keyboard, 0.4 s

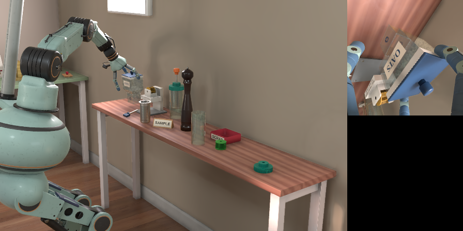R -244 492 2472, 47 83 31, 67 -56 48, 120, tips 0 -79 147, 55 29 148, -56 30 147. Base. Camera 649, 0 27 96, 100 0 0

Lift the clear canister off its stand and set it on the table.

> f21 x15
